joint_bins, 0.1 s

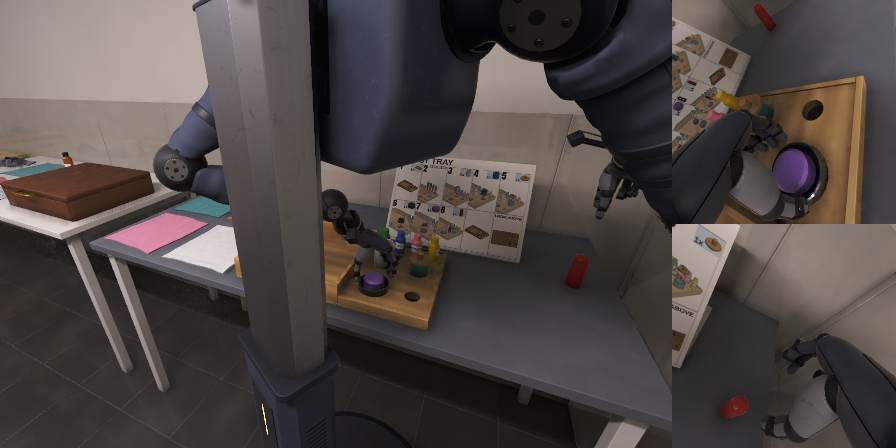R joints 39 27 -38 81 32 -64 17, 648 -188 226, 0 0 -100, 97 23 0, 60, tips 15 9 125, 24 84 126, 7 84 126, -10 40 66, -21 39 60. L joints -48 13 -21 122 -12 -37 5, 195 111 69, 0 2 -100, -92 39 0, 72, tips 15 -3 124, 21 -90 125, 4 -90 125, -13 -91 122, -27 -92 108. Torso joints 903. Base. Camera -282 -368 534, 54 72 -43, 80 -61 -2

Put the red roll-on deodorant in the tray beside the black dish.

128 128 128 128 128 128 128 159 128 128 128 128 128 128 128 128 128 128 128 128 128 128 128 125 129 128 137 128 122 127 192 128 128 128 128 128 128 128 128 128 128 128 128 128 128 128 128 128 128 128
